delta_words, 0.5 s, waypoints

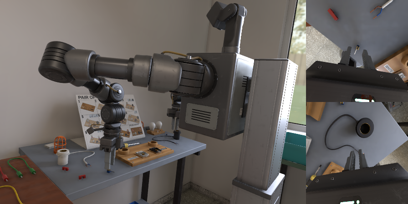R 167 313 1289, 0 100 0, 99 0 15, 13. L -143 366 798, 0 100 0, 19 0 98, 34. Base. Camera 403, 1 12 99, 100 -9 0

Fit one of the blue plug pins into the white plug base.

R right 34 up 6 away 79 cw 15 L right 0 B500500500
